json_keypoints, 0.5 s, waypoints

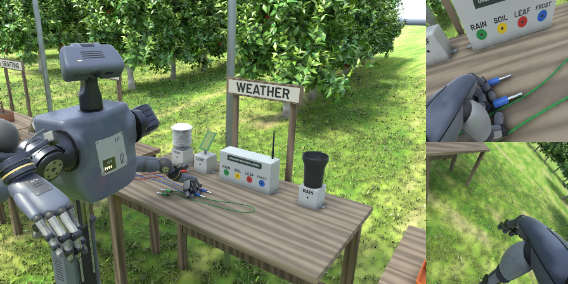R 375 -437 399, 0 0 -100, 100 0 0, 96, tips 15 -12 123, 21 106 124, 4 106 125, -13 107 122, -28 104 102. L 122 526 -4, 40 -6 -91, -15 -99 0, 12, tips 17 -28 106, 17 -67 107, 6 -43 74, -10 -40 66, -21 -39 60. Base. Camera 914 -845 807, -43 84 -32, 89 46 0
{"right": {"points": [374.7, -436.6, 519.2, 316.7, -436.6, 399.2, 432.7, -436.6, 399.2], "thumb": [14.9, -12.1, 123.1], "index": [21.1, 105.7, 124.2], "middle": [3.9, 106.3, 125.3], "ring": [-12.6, 106.7, 121.6], "little": [-28.2, 104.4, 102.2]}, "left": {"points": [73.2, 533.2, 105.9, 119.4, 510.5, -3.7, 124.0, 542.0, -3.6], "thumb": [17.4, -28.0, 105.9], "index": [17.4, -66.6, 107.3], "middle": [6.1, -43.2, 74.3], "ring": [-9.7, -40.3, 66.3], "little": [-21.2, -39.1, 59.8]}, "base": [0.0, 0.0, 0.000]}

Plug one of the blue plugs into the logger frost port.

{"right": {"points": [374.7, -436.5, 519.2, 316.7, -436.6, 399.2, 432.7, -436.5, 399.2], "thumb": [14.9, -12.0, 123.1]}, "left": {"points": [73.5, 533.9, 102.6, 118.9, 510.6, -7.2, 123.7, 542.9, -7.2], "thumb": [17.4, -26.9, 106.7], "index": [17.3, -66.5, 107.3], "middle": [6.0, -43.3, 75.0], "ring": [-9.8, -41.0, 65.9], "little": [-20.6, -38.6, 59.3]}}
